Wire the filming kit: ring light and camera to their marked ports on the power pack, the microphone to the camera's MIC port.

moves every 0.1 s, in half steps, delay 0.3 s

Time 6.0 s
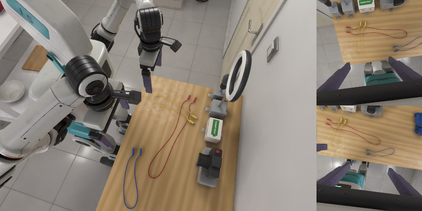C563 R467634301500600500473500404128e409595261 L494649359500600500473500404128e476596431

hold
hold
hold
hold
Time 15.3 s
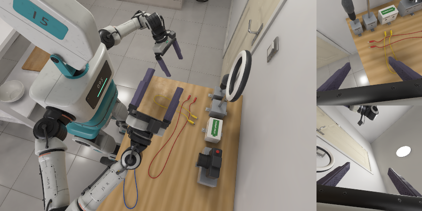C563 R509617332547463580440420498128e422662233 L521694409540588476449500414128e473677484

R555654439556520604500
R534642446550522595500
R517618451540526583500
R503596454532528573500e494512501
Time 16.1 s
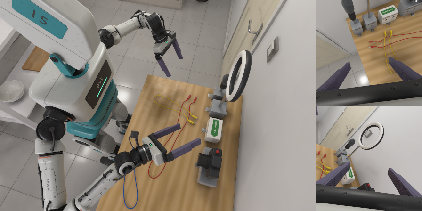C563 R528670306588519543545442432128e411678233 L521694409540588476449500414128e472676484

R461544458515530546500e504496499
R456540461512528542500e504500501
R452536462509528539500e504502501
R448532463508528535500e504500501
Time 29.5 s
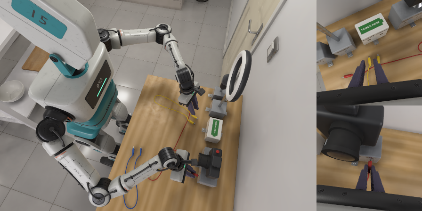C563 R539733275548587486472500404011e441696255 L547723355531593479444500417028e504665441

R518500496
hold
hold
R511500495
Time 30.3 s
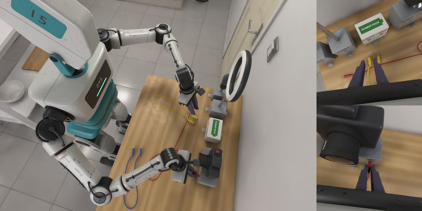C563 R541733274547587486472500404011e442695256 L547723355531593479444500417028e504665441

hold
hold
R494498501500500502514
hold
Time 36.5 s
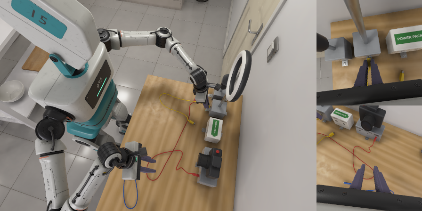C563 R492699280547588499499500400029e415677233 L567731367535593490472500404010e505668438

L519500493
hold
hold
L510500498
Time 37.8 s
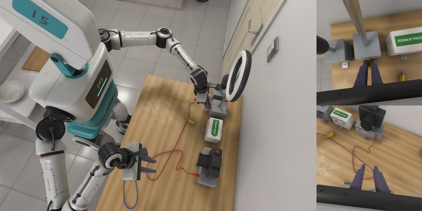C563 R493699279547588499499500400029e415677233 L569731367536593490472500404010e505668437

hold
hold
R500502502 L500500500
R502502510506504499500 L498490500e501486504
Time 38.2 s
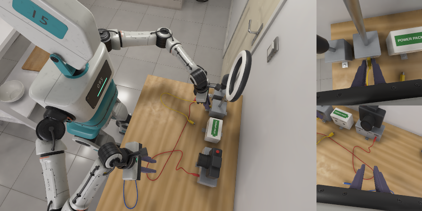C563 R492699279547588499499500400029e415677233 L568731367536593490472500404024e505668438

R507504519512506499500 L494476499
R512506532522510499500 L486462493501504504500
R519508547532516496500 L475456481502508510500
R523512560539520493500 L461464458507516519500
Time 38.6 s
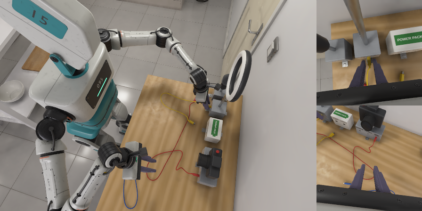C563 R493700280547588500498502400029e415678233 L568730367536593490472500404024e505667438

R527514568543522490500 L445482435511524528500
R525512562540522488500 L438502420516528533500
R521510553536518489500 L439518418518530533500
R513506538527512492500 L449532434514524525500
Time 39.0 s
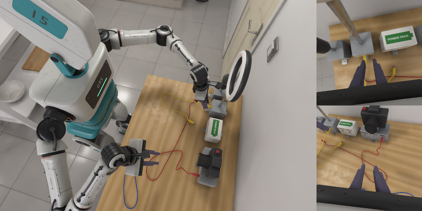C563 R496701290550585514487524404029e416682235 L562721362528595490466500406024e506663434

R508504525515508494500 L465540457510516516500
R505500513507504496500 L483538481504508507500
L496530493500502502500
R500500500 L500516500
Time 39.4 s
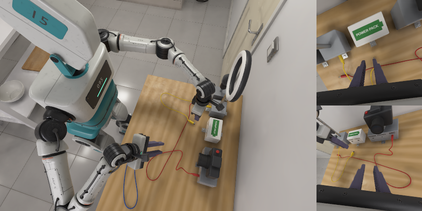C563 R501704302559575528477549416029e414690237 L550725346504600498447500415024e506662410

hold
L502500500
hold
hold
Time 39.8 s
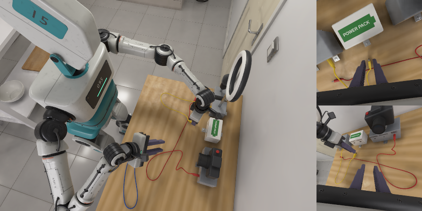C563 R501704303561574530476553418029e413691238 L547731343500600500444500417024e505665405

L500508500
L500520502
L500532502
L500536502
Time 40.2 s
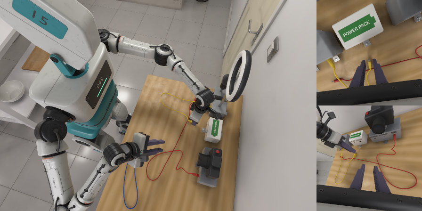C563 R501704303561574530477552418029e413691238 L548731343500600500444500417024e505665405

L500528500e500506498
L500518500500500500476
L500508500
hold
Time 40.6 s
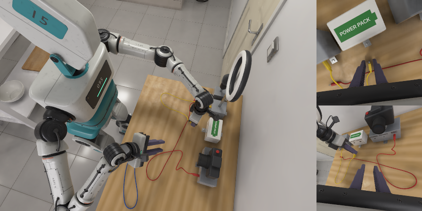C563 R501704303561574530476552418029e413691238 L548737343500600500444500417024e504668405

hold
hold
hold
hold
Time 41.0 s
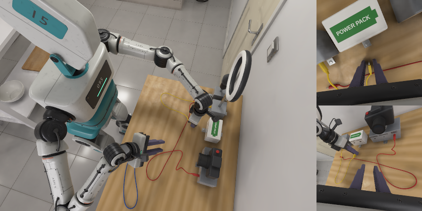C563 R501704303561574530477552418029e413691238 L548739343500600500444500417024e504668405

hold
L500498500
L500490500
L500478498
L497464495497498503500
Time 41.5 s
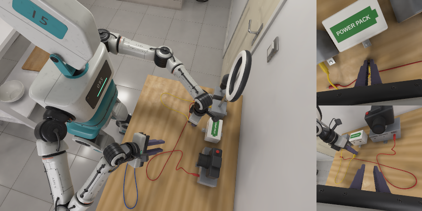C563 R501704303561574530477552418029e413691238 L548739343500600500444500417008e504668405

L491454488491496506500
L481456474482492512500
R500502502500500500504 L471468458473488517500
R508510506506500499500 L462482445464484521500
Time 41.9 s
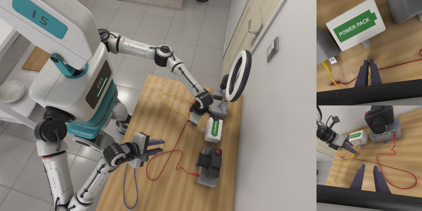C563 R501704303561574530477552418029e413691238 L547735343499600499445499417008e505667405

R519522512512500497500 L456490438456482523500
R534540521519500495500 L453494433452480524500
R544552530525500494500 L453494433452480522500e492554553
R549556533523500492500 L457494440455482519500
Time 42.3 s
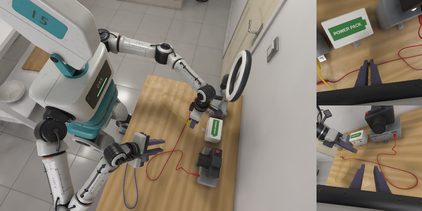C563 R502705304561573531477554419033e413692238 L541728334489597479454477415008e505668409

R547552532517500494500 L465494449461484516500
R533536525509500496500 L475498463470488511500
R520520516 L484498477481492505500
R510510508 L491498490
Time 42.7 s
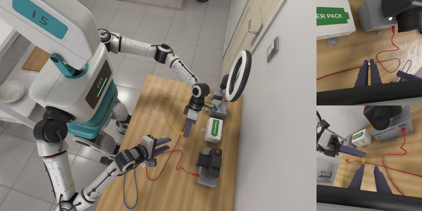C563 R511715310564564542479567429033e410700243 L532726320480582445472442423008e504679420

L497500497498500500500
hold
hold
R505506505
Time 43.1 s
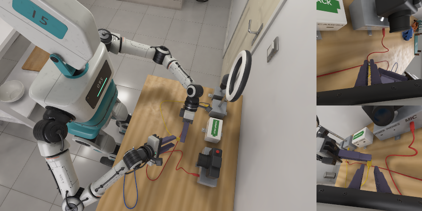C563 R516721314565561545481570432033e412705247 L528726315481571432480429432008e502686424

R514512509
R524520515
R529524518
R522520515502502500500
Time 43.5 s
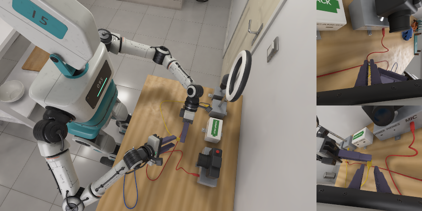C563 R517721314565561545481570432033e413706247 L527726314480571432480429432008e502686424

R512512507502502500468
R505506503
hold
hold
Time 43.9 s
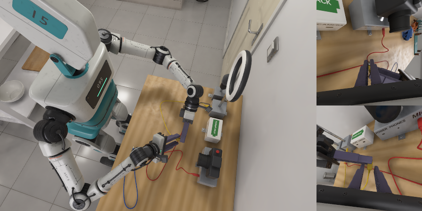C563 R522726318565561545481571432033e417709251 L528726314480571432480429432008e502686424

hold
hold
L500500500500500500512
hold
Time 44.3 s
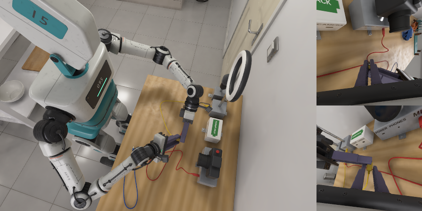C563 R523726318565561545480571432017e417709252 L527726314480571432480429432008e502686424

hold
hold
L500498502
L504492509
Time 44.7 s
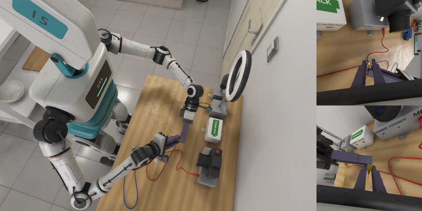C563 R523726318565561545480571432016e417709252 L527726314480571432480429432020e502686424

L509482519
L512470534501498498500
R500500502498500500500 L515460554505498495508
R508498508492500502500 L512456577512500491500
R517498519485500506500 L506460595519500485500
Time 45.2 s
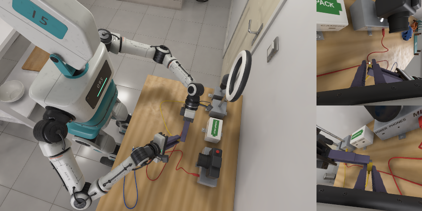C563 R523726318565561545480571432016e417709252 L528724316480571432480429432020e502685425

R529498536471500509500 L502466611523498478500e495450583
R543496551460500512500 L498472620526500473500e488450587
R552494564450500514500 L494474623528502471500
R557494567445500517500 L494474623527502469500
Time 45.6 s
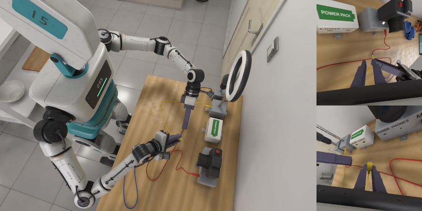C563 R525726320564565541479567428016e422709254 L531715332487577438476437426026e502679437

R559494566444500515500 L496474622525504467500
R558496560450500514500 L496474622525504467500
R554506545459500510500 L494474621525506467500
R550518529473500507500 L495474618523508466500
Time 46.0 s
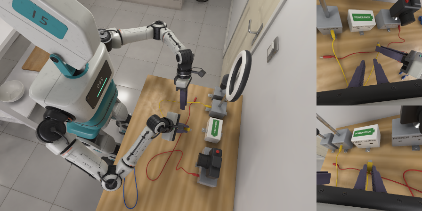C563 R536726333556582515474535410016e451701272 L530708359507589455464460416028e498670456

R546528510486500503500 L496484604520508471500
R540532497496498501500 L496496585517506475500
R531528493 L499504556510504483500
R519520495 L499508529506504492500
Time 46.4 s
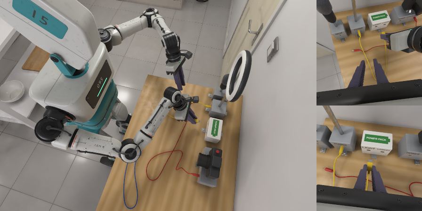C563 R548727343548587488472502404016e468687296 L529703385529591469453486413028e487664474

R508510498 L499506513503502497500
hold
R500502498
R500502500
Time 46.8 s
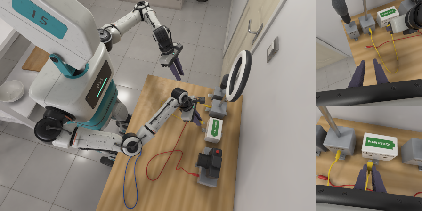C563 R554732342548587486472500404016e469686301 L528703399540588476449500414028e477662484

hold
R507500502
R513500503500500498500
R515500501
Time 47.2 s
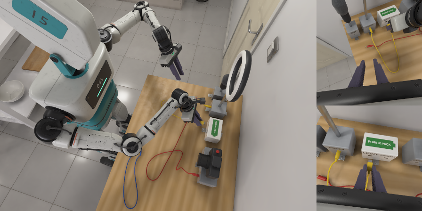C563 R555732342548587486472500404016e468687300 L528703399541588476449500414028e476662484

R512500497
R510498498
R510500498
R510500498
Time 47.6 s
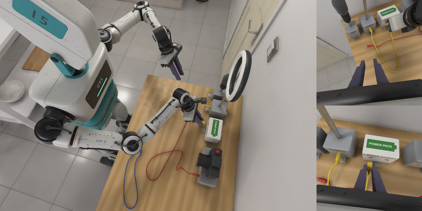C563 R557733342549586486472500404016e469686302 L528703399541588476449500414028e476662484

R512500497
R513498495
R517498494 L502502500
R521500493
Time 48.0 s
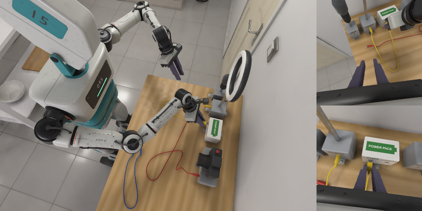C563 R559733342548586486472500404016e469685303 L528703399541588476449500414028e476662484

R521500493
R519500493
hold
hold
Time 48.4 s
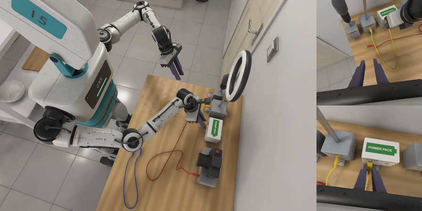C563 R560733341547587486472500404016e470683305 L528703399541588476449500414028e476662484

R510500498
R504500499
R500500500e500500490
R496500501
R494500501
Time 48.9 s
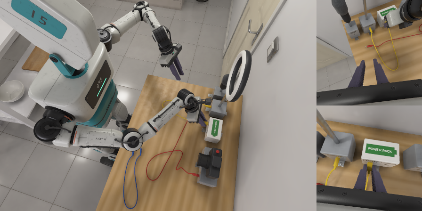C563 R561733341548587486472500404016e470683305 L528703399541588476449500414028e476662484

hold
hold
R494498501500500502511
hold
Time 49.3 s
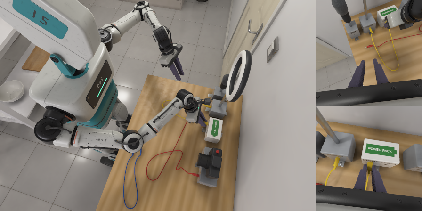C563 R561733341549586486472500404016e470684303 L529703399540588476449500414028e476662484

hold
hold
hold
R500502500
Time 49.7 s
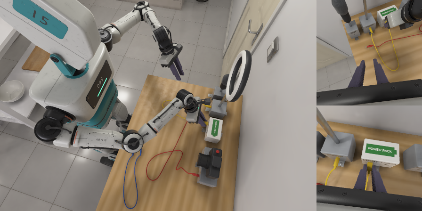C563 R561733341549586486473500404018e470684303 L529703399540588476449500414028e476662484

R498496500 L497502495500502502497
R496486501 L488504482500506502500
R489470498 L477508462502512501500
R478456495502500500500 L463512441503520503500e537504466
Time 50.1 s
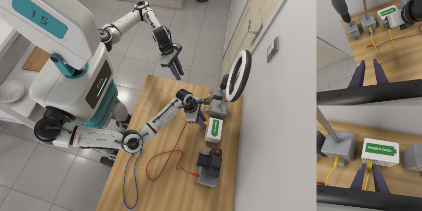C563 R560732341548586486472500404027e470684303 L528703399540588476449500414028e476662484

R467452481506496499500 L453516423503526505500e548504453
R452454462510492498500 L444518411506532507500
R439464445514488499500 L437520402506534507500
R430472430518486498500e449530383 L437520402506534507500
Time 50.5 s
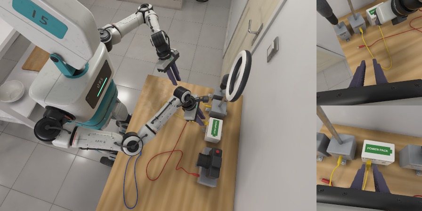C563 R556725341549586488473502404027e470683300 L522705389535590473439500421025e481663480

R424478422520484497500 L439522401508534506500
R423480420520484499500 L439520401507534504500
R423480420520484499500 L437520402507534504500
R422478422520484499500 L438520404507532504500
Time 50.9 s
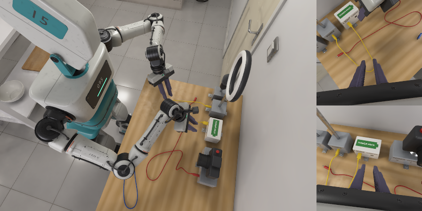C563 R543717328552585503483514402027e463688279 L509710368523593470421500439025e495666463

R421480420521482501500 L440520403507532504500
R421480418521482501500 L440520403507534502500e514500388
R421478418521482501500 L440520403507534502500e506494388
R421478420521482503500 L439520401507534502500
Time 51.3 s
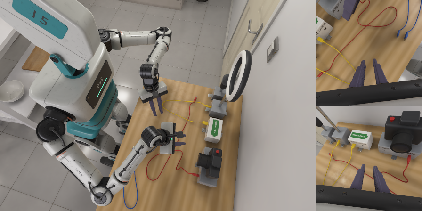C563 R525712311552582522495529404027e444694256 L495714346513595472408500461025e504668439

R426478425521484503500 L440522405507532502500
R434480430519486504500 L445528415506530501500
R448484445515488503500 L455534433504524501500
R464488463509492502500 L470540452502516501500
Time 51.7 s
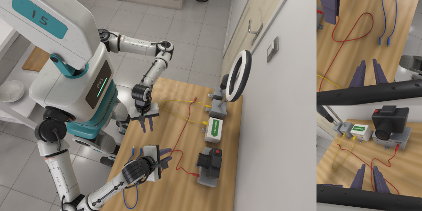C563 R508707293547578541507543410027e419692240 L482719324504597476401500486025e506668413

R481494480504496501500 L485540473500510500500
R494498491502498501500 L495532489
R500500498 L498520499
hold
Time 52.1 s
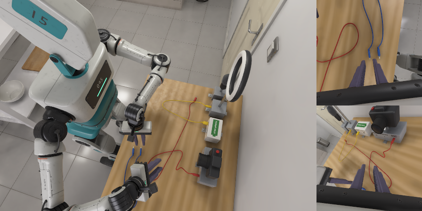C563 R498704283543574552513552415027e403687234 L473727311499598480400500502025e501670395

hold
hold
L502510500
L501520498
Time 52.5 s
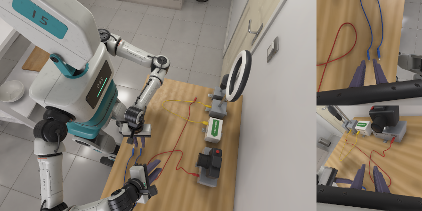C563 R498704282542574553513552416027e402687234 L473731310499598479400500503025e500673394

L501530498
L499536496
L500530498
L500518498500500500475
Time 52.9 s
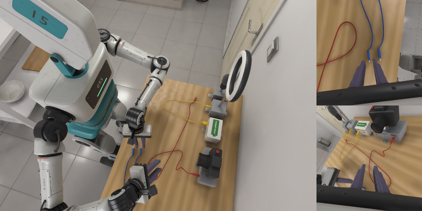C563 R498704282542574552513552416027e402687234 L473734310499598479400500503025e500674394

hold
hold
L500500500
hold
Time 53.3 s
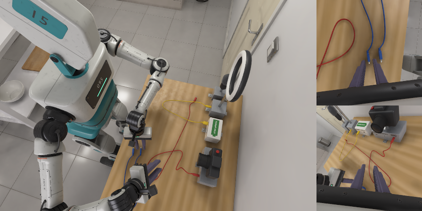C563 R498704282542574552513552416027e402687234 L473739310499598479400500503025e499677394

hold
L500498500
L500488500
L502476500
L506462501500506498500
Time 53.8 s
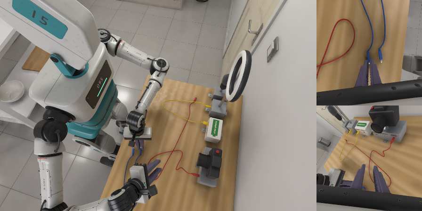C563 R498704282542574553513552416027e402687234 L473739310499598479400500503007e499677394

L512454499501512494500
L524460496499522488500
L535470494497534480500
L548484495494542477500
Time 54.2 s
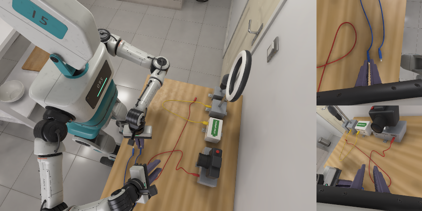C563 R498704282542574553513552416027e402687234 L474733310500598479400501506007e500675394

L554494493492548473500e512480526
L555496491487550472500e515484537
L555496491486550475500e516492548
L556496493484552477500
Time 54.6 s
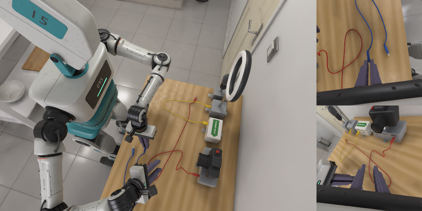C563 R498704282542574553513552416027e402687234 L483727308509596475407517532007e501669395

R500502502 L556498493480552478500
R504512509506500501500 L556498493478550478500
R511522520513500501500 L556496493477550481500
R521540534521500503500 L555496491475552483500
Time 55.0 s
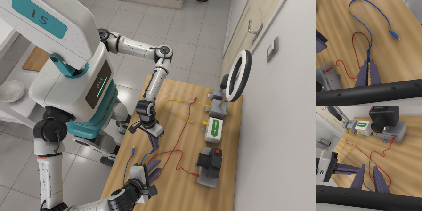C563 R498704282542574553513552416027e402686234 L495726306514590460431538562007e505667405

R530552546526500504500 L554496493474552488500
R531556550524500505500 L550496494475548490500
R528550549517500504500 L546496493475540492500
R519536537509500502500 L534498494482530494500
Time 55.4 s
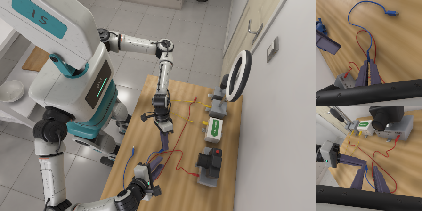C563 R501711288541568561512562423027e403691236 L507726305506580440464557574007e506670419

R511520522 L522500497489520496500
R506508509
R502502501 L502500500
L500498500
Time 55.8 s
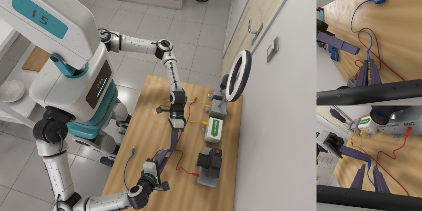C563 R506720297539562568511571430027e408700242 L516725304492570429487570571007e505676425

hold
R500502500
R503506505
R508512515501498498500
R511518522
